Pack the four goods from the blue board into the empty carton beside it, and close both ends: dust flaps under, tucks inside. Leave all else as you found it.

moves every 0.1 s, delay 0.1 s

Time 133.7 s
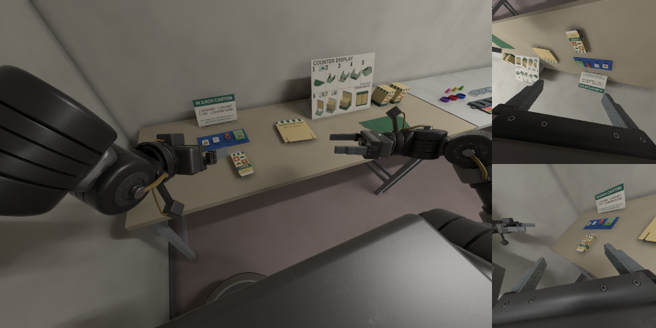C548 R566583350405521524530535589110e645590274 L473568324524557578403517518110e418477271

hold
R500499500 L500499500
R500495500e500496500 L500495500e500496500
R500491500e500491500 L500490500e500491500
R499486500e500485500 L500486500e500485501
R499482499e500481500 L500482499e501482501
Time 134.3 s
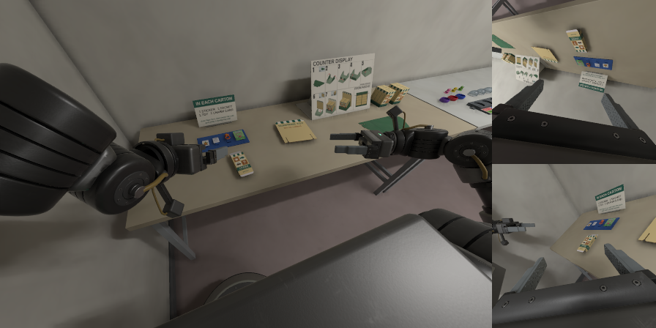C548 R566583350405521524530536588110e645590274 L473568324524557578403517518110e418477271

R500477499e500478500 L500478500e500478500
R500474500e500476501 L499474500e498476497
R500472500e500476502 L499472500e497474495
R500472500e500476501 L500472499e497475496
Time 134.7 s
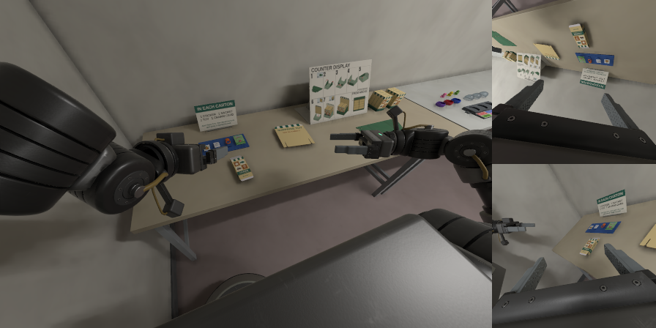C548 R566583350405521524530536588110e645590274 L473567324524557578403517518110e418477271

R500475499e500477500 L500475500e499477499
R500477500e500477500 L500478500e500478501
R500478500e500477500 L500478500e500478501
R500478500e500477500 L500478500e501478501
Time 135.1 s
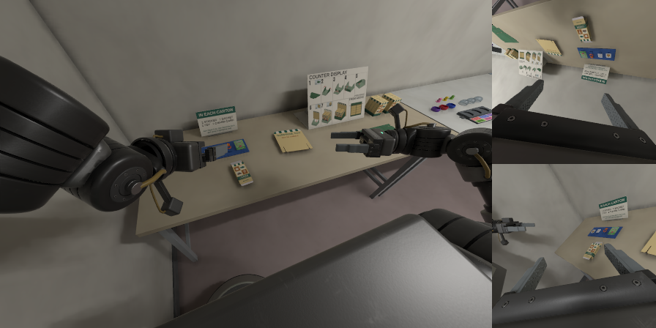C548 R566581350405521524530535589110e645589275 L473566324524557578403517518110e417476270

R499478500e500477500 L500477500e500477500
R499478500e500478500 L499479500e501478501
R500477500e500477500 L499477500e500477500
R500477500e500477500 L500478500e501477501
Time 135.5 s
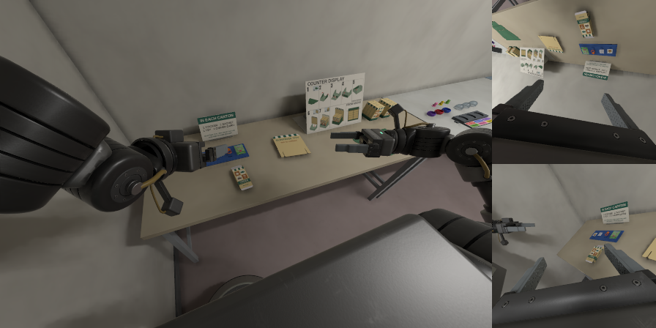C548 R566582350405521524530535588110e645589275 L473566324524557578403517518110e417476270

R500476500e500477500 L500476500e500477500
R500477500e500477500 L500477499e501477500
R500477499e500477500 L500476499e500477499
R500478499e500478500 L500478500e500478500
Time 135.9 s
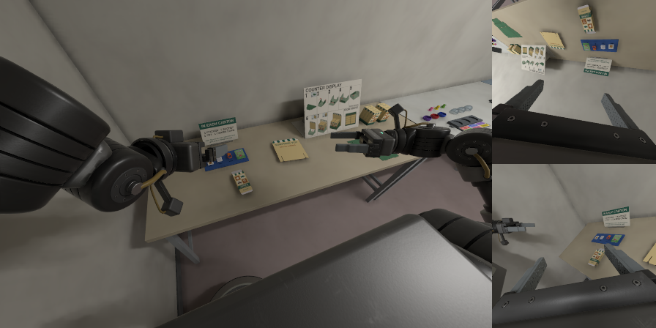C548 R566582350405521524530535588110e645589274 L473566324524557578403517518110e417476270

R499478500e500478500 L500479500e500478501
R499478500e500478500 L499479500e500478501
R500477500e500477500 L500477500e500477500
R500477500e500477500 L500476500e500477500
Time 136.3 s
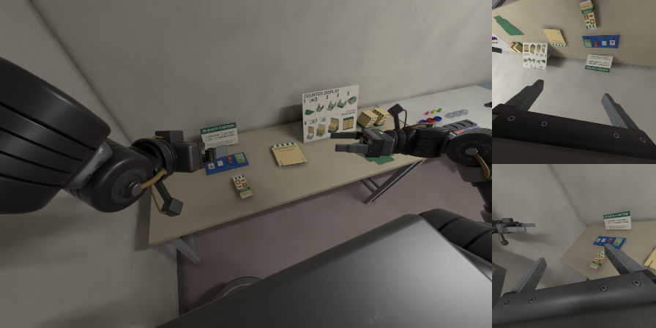C548 R566582350405521524530535588110e645589274 L473567324524557578403517518110e418476270

R500478500e500478500 L500478500e501478501
R500477500e500478500 L500478500e500478500
R500478500e500478500 L500479500e500478500
R500478500e500478500 L499478500e500478500
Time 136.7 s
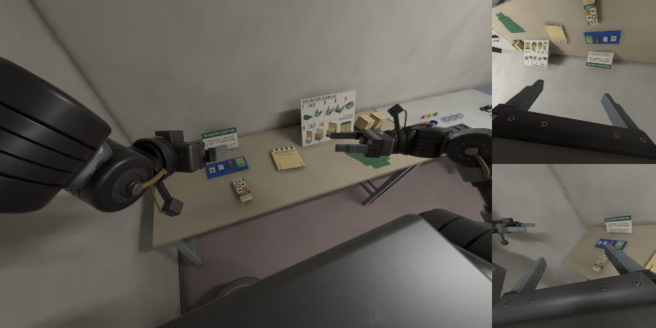C548 R566582350405521524530535588110e645589275 L473567324524557578403517518110e418476270

R499478499e500478499 L499478499e500477501
R500477499e500477499 L500477499e500477501
R500479500e500478499 L500479499e501478502
R500482500e499479499 L500482500e503480504
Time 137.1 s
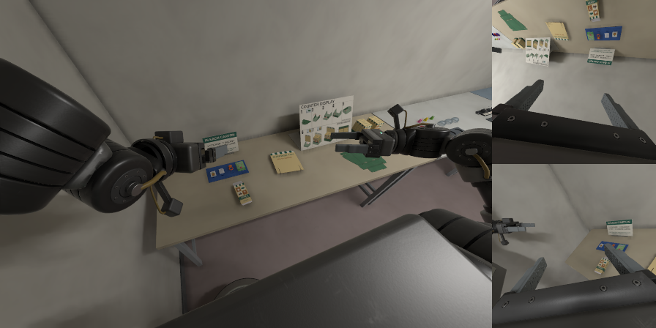C548 R566582350405521524530535588110e645590274 L473567324524557578403517518110e418476270

R499487500e499483499 L500487500e503484504
R500492500e500490499 L500492500e502490502
Le500496500
hold
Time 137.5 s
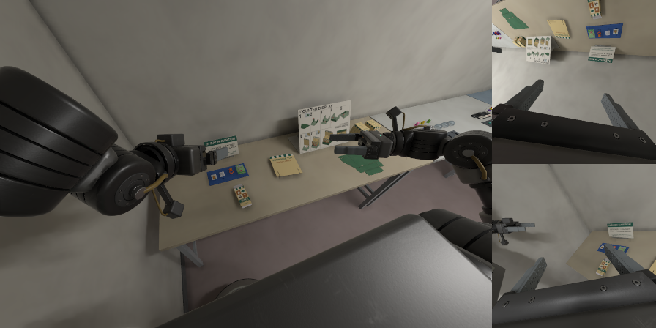C548 R566583350405521524530535589110e645590274 L473568324524557578403517518110e419477272

hold
B500500499
B500500495
B500500486
B500500476
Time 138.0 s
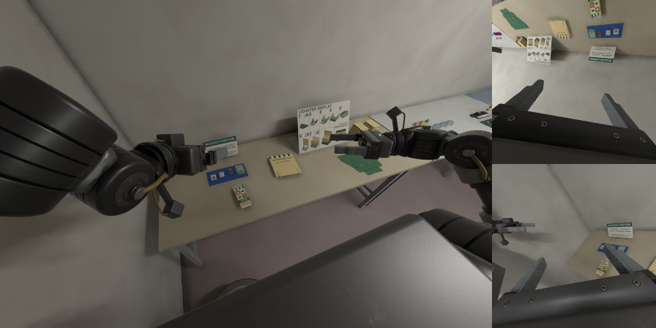C548 R566583350405522524530535588110e645590274 L473568324524557578403517518110e419477271

B500500466
L502499500 B500500458
R502500499 B500500450
B500500442
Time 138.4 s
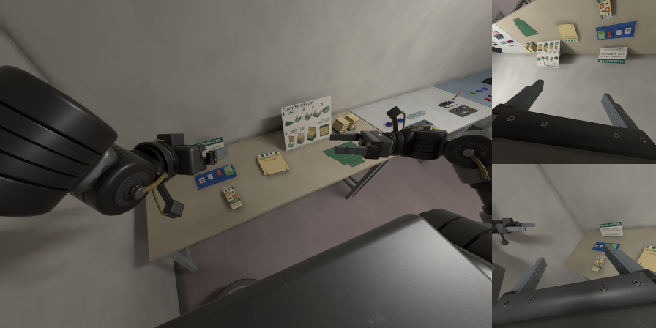C548 R566583350405521524530535589110e644590276 L473568324524557578403517518110e418477270

B500500435
L501500500 B500500429
R501499499 B500500425
B500500422
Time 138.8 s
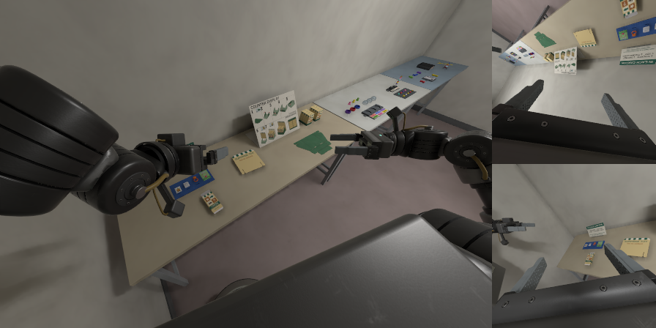C548 R566583350405521524530535588110e645590274 L473568324524557578403517518110e419477272

B500500419
B500500417
B500500416
B500500417
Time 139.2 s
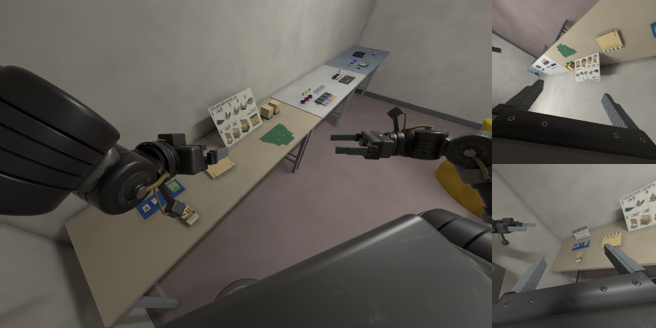C548 R566583350405521524530536588110e645590273 L473568324524557578403517518110e419477272

B500500419
B500500422
B500500426
B500500431
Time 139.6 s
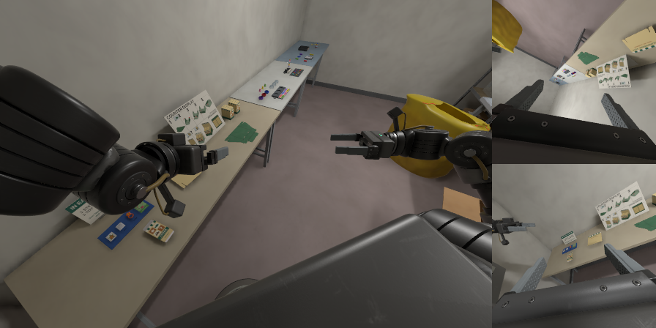C548 R566583350405521524530536588110e645590273 L473568324524557578403517518110e419477272

B500500439
B500500446
B500500453
R498500500 B500500461
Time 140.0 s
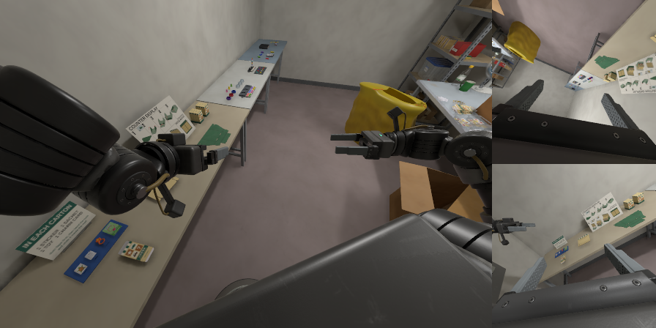C548 R566583350405521524530535588110e644590276 L473568324524557578403517518110e418477270

L498500499 B500500470
B500500480
R498499501 B500500489
L498499500 B503500497
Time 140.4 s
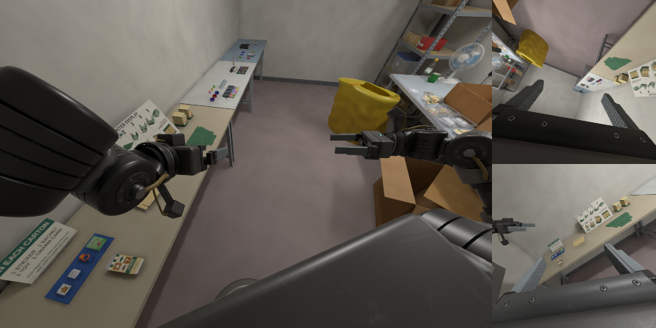C548 R566583350405521524530535588110e644590274 L473568324524557578403517518110e418477271

B512500500
B524500501
B536500501
B547500501
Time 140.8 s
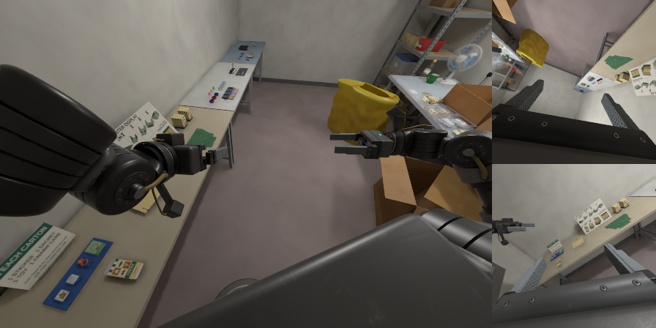C548 R566583350405521524530535589110e644590276 L473568324524557579403517518110e418477273

B556500501
B563500501
B565500501
B566500501
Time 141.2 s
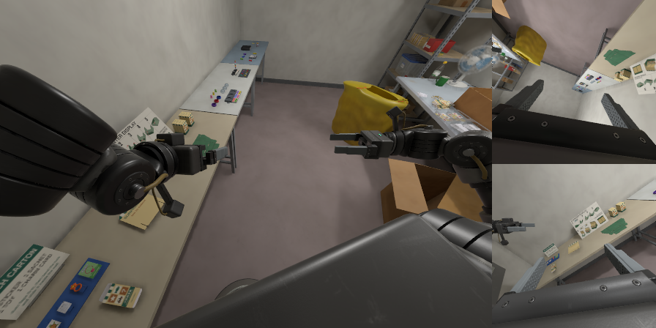C548 R566583350405521524530535588110e646590270 L473568324524557578403517518110e420477268

B562500501
B557500501
B549500501
B539500501
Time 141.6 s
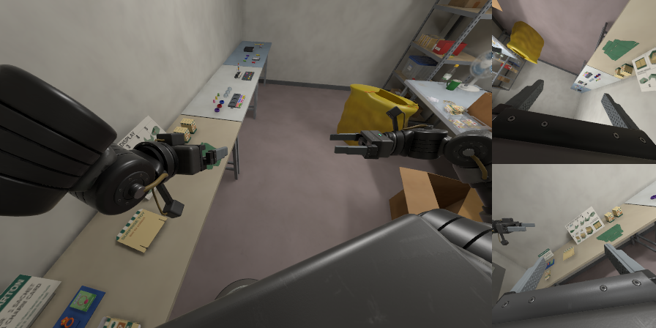C548 R566584350405522524530536588110e645590273 L473568324524558578403517518110e419477270

B529500500
B515500500
B505500502
B499500509
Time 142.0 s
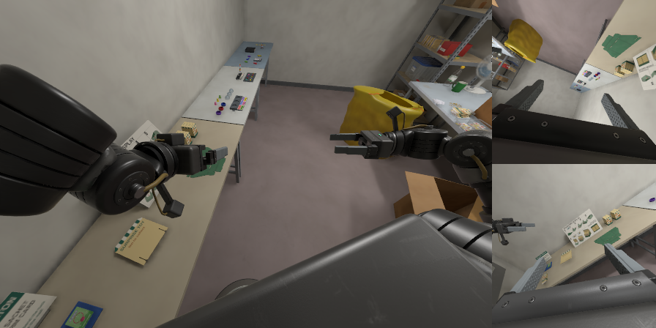C548 R566584350405522524530536588110e646590272 L473568324524558578403517518110e419477270

B499500519
B500500529
R496501503 Le505495496 B500500539
L496502504 B500500547
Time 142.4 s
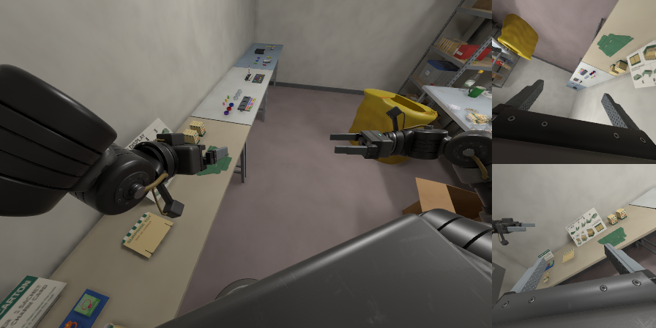C548 R566583350405521524530535589110e644590274 L473568324524557578403517518110e419477271

Le505495495 B500500555
B500500562
B500500569
R499499499 L499499498 B500500574
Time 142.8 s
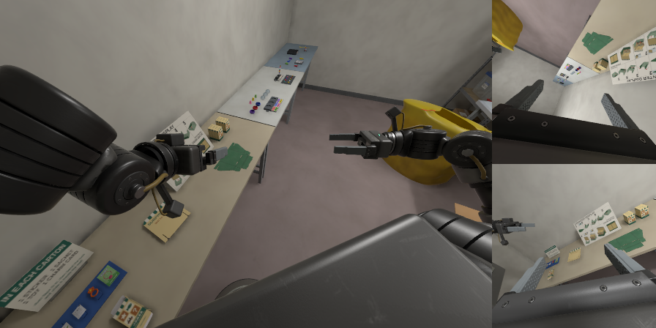C548 R566584350405521524530535589110e646590271 L473568324524557578403517518110e421475272

L498500500e504497496 B500500578
B500500581
R499500500 B500500583
B500500584
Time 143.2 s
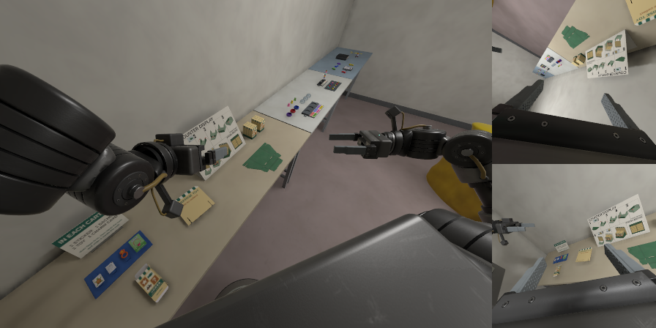C548 R566584350405521524530536588110e647590269 L472568324524557578403517518110e423474271

B500500581
B500500579
B500500576
B500500571
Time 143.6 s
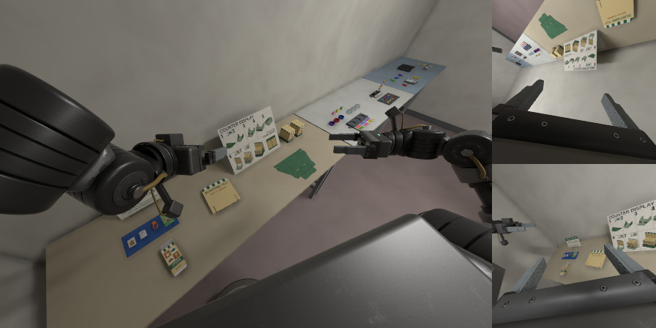C548 R565583350405521524530535589110e647590271 L472568324524557578403517518110e422475271

B500500566
B500500559
Le500502502 B500500552
R501499499 B500500543
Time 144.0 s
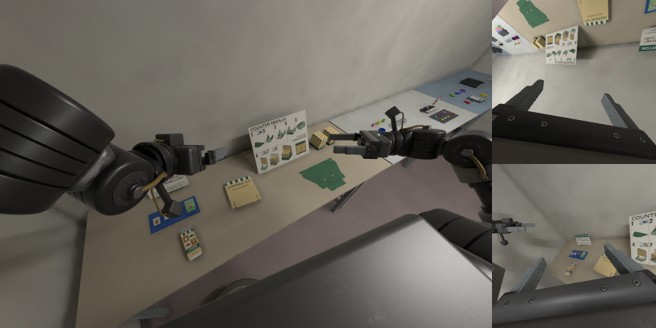C548 R565583350405521524530535589110e646590272 L472568324524557578403517518110e422475270

L501500500e498504503 B500500534
Le497504503 B500500524
B500500515
R502500499 L502499500e495506506
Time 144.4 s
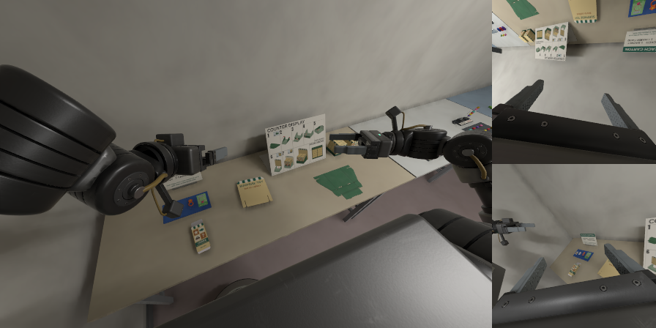C548 R566583350405522524530536588110e645590273 L473568324524557578403517518110e420476270

hold
hold
hold
hold
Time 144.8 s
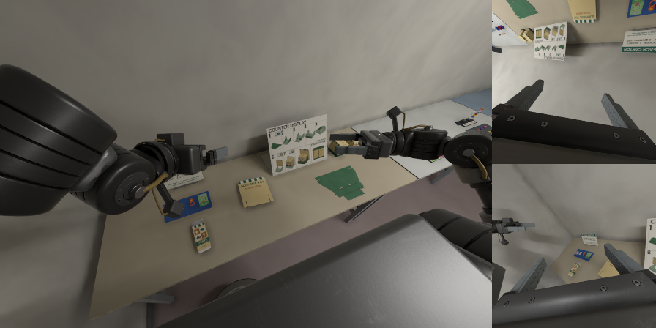C548 R566583350405521524530535589110e645590274 L473568324524557578403517518110e418477271

hold
Re503494497
Re507486494
Re510479492
Re510477493
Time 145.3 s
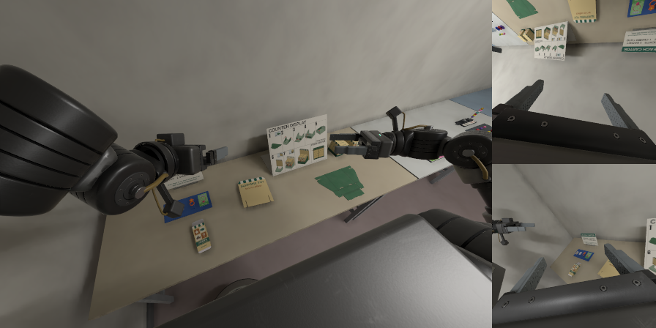C548 R566583350405521524530536588110e647585272 L473568324524557578403517518110e418477271

Re509477494
Re508478495
Re508477495
R495505501499503501470 L501504499498501497463e494500497
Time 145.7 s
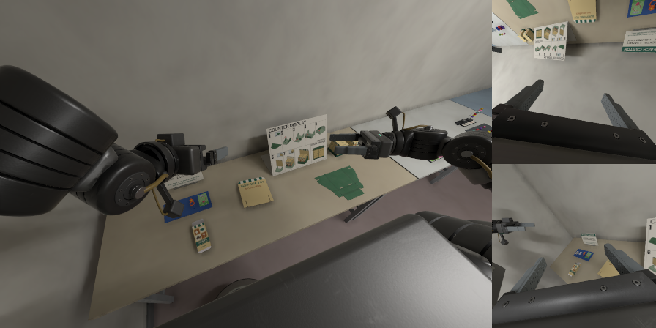C548 R566583350405522524530535589110e650579271 L473568324524557578403517518110e418477272

R487515502498507501500e500500493 L503509496496504490500e483500494
R476529504496513503500e496515491 L504515493493507482500e451519502
R465542506495519504500e492525492 L506520490489511474500e408559515
R456549507493522505500 L504524490486512468500
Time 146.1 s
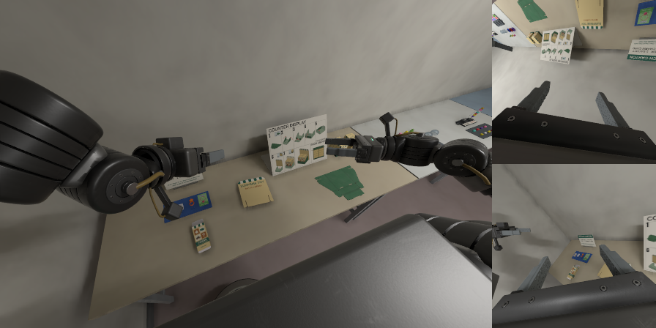C548 R561589351407521531537538585086e650577269 L474571323535557574407529521081e410479271

R451552506491522504500 L498524492485510465500
R450555502489521503500 L493522494485506463500
R452554498489518501500 L491517496487502462500
R453553493488515499500 L487516499488497462500
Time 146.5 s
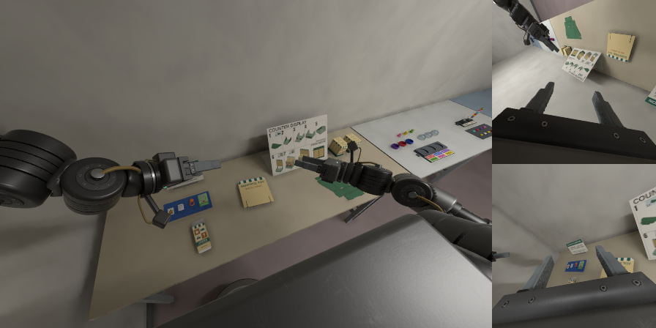C548 R545609352419521554557550566080e645594268 L476580319567546558433571522073e372520272

R451552491487512498500 L479518504487492463500
R446550489486510496500 L468523509487487465500e474575460
R443549487486508494500 L457528514487483467500e485566461
R442547483486506492500 L450536515486478470500e489558461
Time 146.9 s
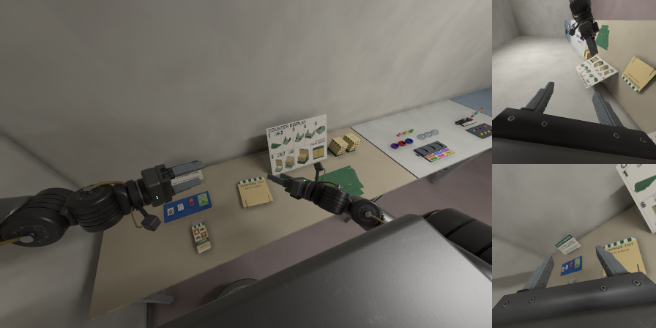C548 R521632349432535564570558543080e616626267 L465589321577516562479598501073e354561255

R443544480487503492500 L446541513485475474500
R444543477487501490500 L444548509484473479500
R445541476488500489500 L444551506483472485500
R446538475489499488500e416522470 L445553503483473490500e500526475
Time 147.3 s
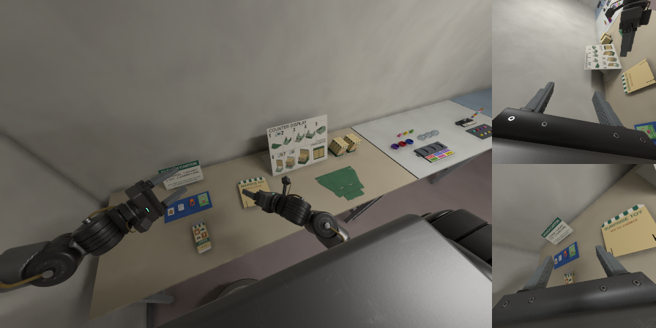C548 R502648342439552560577556531080e595638263 L447603325560507580512598483073e353576244

R448535474490498487500 L448552499484474493500e501520480
R452531474492496486500 L452550494484477496500e501515483
R455528474494495486500e455503512 L457547490485480499500e500512484
R459526474495494486500e470502540 L460545487485481501500e500508486
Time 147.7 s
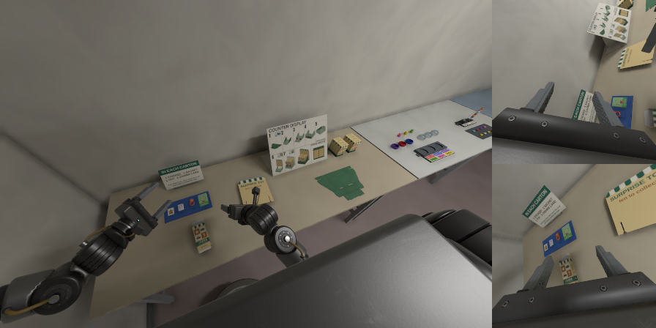C548 R482662332448569551585545526080e565644252 L426623325531521593532590470073e353584235

R462526474496494485500e476499562 L464542487485483502500
R463527474497494483500e467494566 L467538487486484502500
R462526473499494482500e458487564 L469535487487486503500
R461524472500493481500e452482556 L475528488490489502500
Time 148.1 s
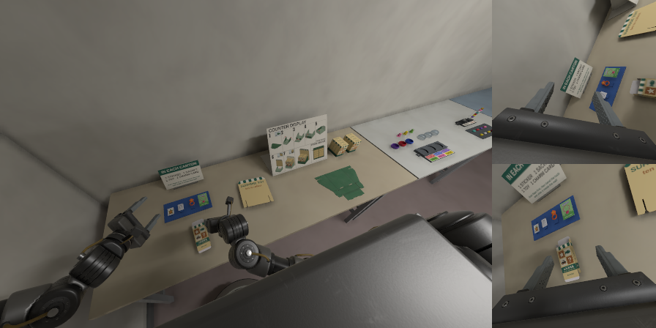C548 R465672321459581543590529532080e552644271 L411640319509539592539583461073e352586230

R463523472501492481500e451480542 L480521490493491502500
R471519477501493484500e459484522 L488513494495494501500
R480513483500495489500e471489506 L495506498497497501500
R489507489499497494500e485495500 L499501500
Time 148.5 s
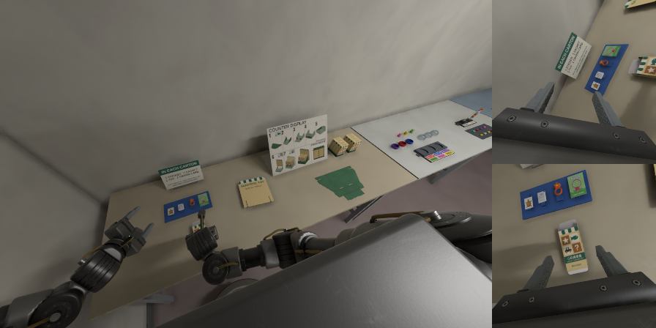C548 R451681310476588542591505541080e534636288 L403649315496549587542580457073e354588229

R495503494499499497500e495498500
hold
hold
hold
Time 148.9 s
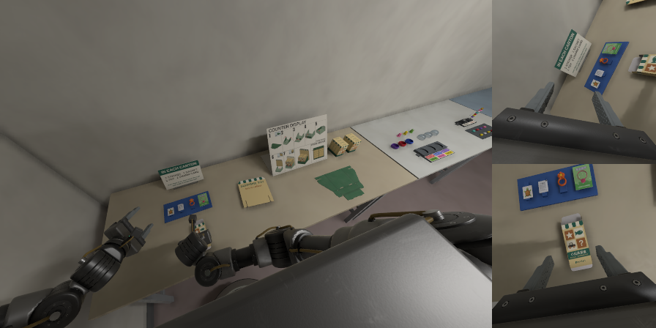C548 R448684308481589541590500543080e529635288 L402650315495550586542579456073e353588229

hold
hold
R500500500
Re505500507
Re508499512
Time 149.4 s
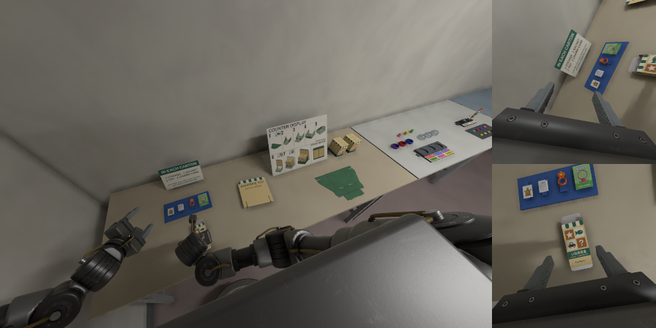C548 R448684307480589541590500543080e530635289 L402650315495550586542579456073e353588229

Re510499514
Re509499510
Re509499509
hold
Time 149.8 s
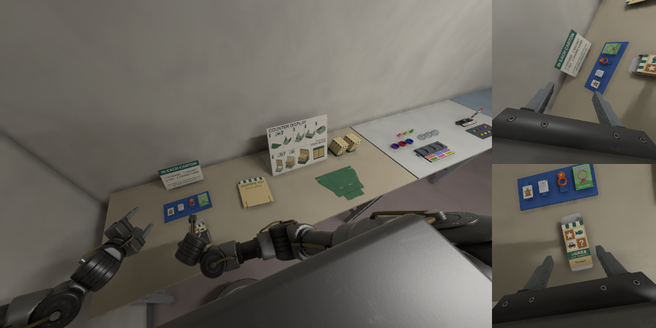C548 R448684308481589541590500543080e533634294 L402649315495550586542579456073e353587229

Re507500506
R499506504
R498516510500499500500
R496527515
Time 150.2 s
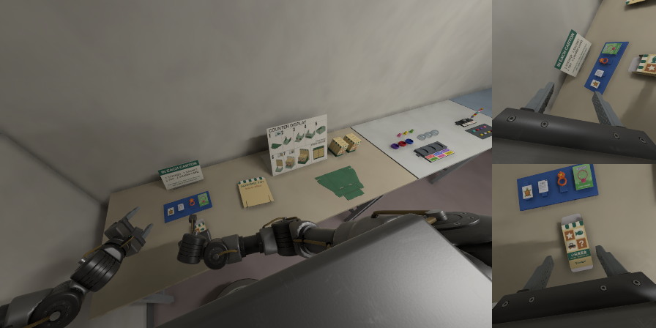C548 R448685309481589541590500543080e535634296 L402649315495550586542579456073e353587229

R496532518
R495532518
R495528515
R495523512
